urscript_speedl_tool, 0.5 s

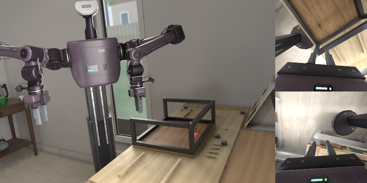R -445 290 957, 0 100 0, 22 0 98, 34. L -25 344 1166, 0 100 0, 36 0 -93, 28. Base. Camera 564, -2 21 98, 100 9 0

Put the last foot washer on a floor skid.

speedl(in_tool([-0.002, 0.001, -0.001, 0.00, 0.00, 0.00]), a=5) # right
rq_move(177) # right
speedl(in_tool([0.213, 0.093, -0.004, 0.00, 0.00, 0.00]), a=5) # left
rq_move(189) # left
set_base([0.000, 0.000, 0.000])
